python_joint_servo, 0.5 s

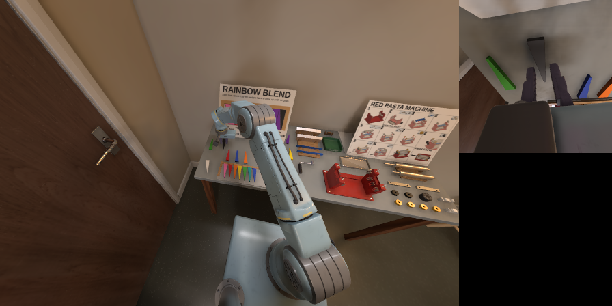R joints -31 64 9 67 -27 58 18, 594 373 26, 0 0 -100, 14 -99 0, 22. Torso joints 525. Camera 12 201 724, 58 13 -80, 22 -98 0
arm.servo_j([-0.533, 1.122, 0.159, 1.167, -0.465, 1.014, 0.317])
arm.gripper.move(0.022)
torso.move(0.525)

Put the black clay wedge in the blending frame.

arm.servo_j([-0.529, 1.133, 0.159, 1.170, -0.464, 0.997, 0.313])
